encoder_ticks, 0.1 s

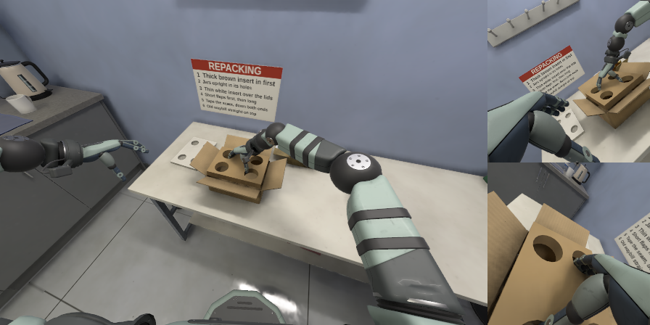R joints 99 7 72 57 41 -19 -70, 615 47 131, -13 12 -98, 70 72 0, 81, tips 12 -13 102, 17 94 101, 3 89 105, -10 93 100. L joints 155 90 55 109 63 -25 -71, 449 338 300, 10 -42 -90, -91 33 -25, 81, tips 13 10 103, 18 -89 104, 3 -89 105, -11 -90 102. Torso joints 712. Base. Head 2 46. Camera 135 6 646, 69 3 -72, 4 -100 0
3176,2130,2869,2700,2512,1837,1254,81,12,-13,102,17,94,101,3,89,105,-10,93,100,3817,3068,2673,3287,2760,1768,1245,81,13,10,103,18,-89,104,3,-89,105,-11,-90,102,712,0,0,2048,2073,2571

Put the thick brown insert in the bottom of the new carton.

3171,2131,2867,2702,2507,1841,1253,77,10,3,105,19,85,103,3,81,106,-11,88,102,3817,3068,2673,3287,2760,1768,1246,81,13,10,103,18,-89,104,3,-89,105,-11,-90,102,712,0,0,2048,2074,2572
